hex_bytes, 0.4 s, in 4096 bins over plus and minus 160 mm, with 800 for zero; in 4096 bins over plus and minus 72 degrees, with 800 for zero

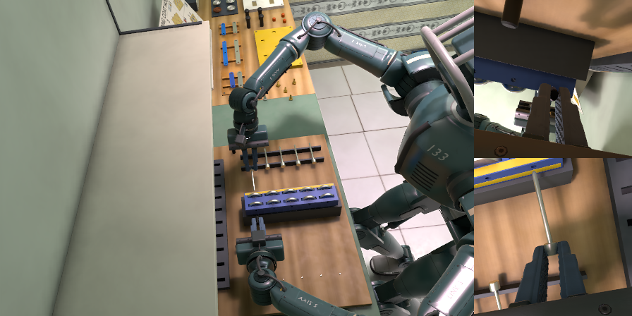R -54 879 690, 2 94 -34, -100 0 -7, 13. L -42 881 501, -5 34 94, -100 1 -6, 8. Base. Camera 969, -8 77 63, 99 11 0

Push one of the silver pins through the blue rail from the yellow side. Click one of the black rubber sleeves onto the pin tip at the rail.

8DA7FD86B7FB80E80EFEC80B801807800800800F1D800800800
